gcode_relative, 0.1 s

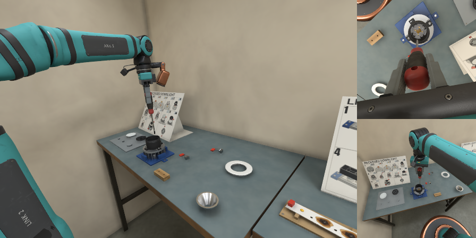R 471 228 283, -1 0 -100, 28 96 0, 31. Camera 176 -485 399, 51 81 -28, 83 -55 -11

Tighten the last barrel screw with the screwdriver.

G91 G1 X-0.3 Y3.5 Z-0.1 A0.1 B0.0 C11.9 S21.7
